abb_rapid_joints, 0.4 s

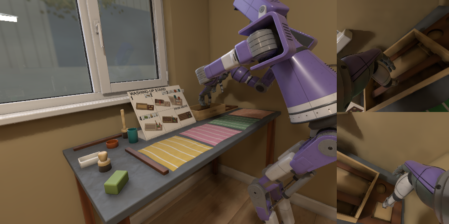R joints 62 31 -9 97 25 -91 18, 594 -310 173, -1 0 -100, 99 -16 -1, 88, tips 15 -5 125, 21 98 125, 4 99 125, -12 99 122. L joints 98 0 -85 70 43 -78 69, 565 -109 94, -14 4 -99, -99 5 14, 29, tips 15 -25 124, 21 -69 125, 4 -69 125, -12 -69 121. Torso joints 420. Base. Camera -212 933 329, 75 -62 -21, -65 -76 -8
T_ROB_R: MoveAbsJ [62.1,31.1,-8.7,97.1,25.1,-91.5,18.3], vmax, fine, tool0;
T_ROB_R: g_MoveTo 88.5;
T_ROB_R: Set_thumb [14.9,-5.1,124.6];
T_ROB_R: Set_index [21.4,98.2,125.4];
T_ROB_R: Set_middle [3.8,98.5,125.4];
T_ROB_R: Set_ring [-12.4,98.7,121.7];
T_ROB_L: MoveAbsJ [98.2,-0.2,-85.4,69.7,43.3,-78.3,69.1], vmax, fine, tool0;
T_ROB_L: g_MoveTo 28.5;
T_ROB_L: Set_thumb [15.1,-25.2,123.9];
T_ROB_L: Set_index [21.0,-68.5,125.1];
T_ROB_L: Set_middle [4.3,-68.9,125.5];
T_ROB_L: Set_ring [-12.4,-68.9,121.2];
Set_torso [419.5];
Set_base [0.0,0.0,0.0];

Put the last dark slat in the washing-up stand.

T_ROB_R: g_MoveTo 88.0;
T_ROB_R: Set_thumb [14.9,-4.4,124.6];
T_ROB_R: Set_index [21.4,97.6,125.4];
T_ROB_R: Set_middle [3.9,98.0,125.2];
T_ROB_R: Set_ring [-12.3,98.5,121.5];
T_ROB_L: MoveAbsJ [98.1,0.2,-85.7,71.1,42.5,-78.5,70.2], vmax, fine, tool0;
T_ROB_L: g_MoveTo 59.6;
T_ROB_L: Set_thumb [15.0,-7.4,124.0];
T_ROB_L: Set_index [21.1,-86.0,125.1];
T_ROB_L: Set_middle [4.3,-86.5,125.0];
T_ROB_L: Set_ring [-12.4,-85.5,121.8];
Set_base [0.0,0.2,0.0];
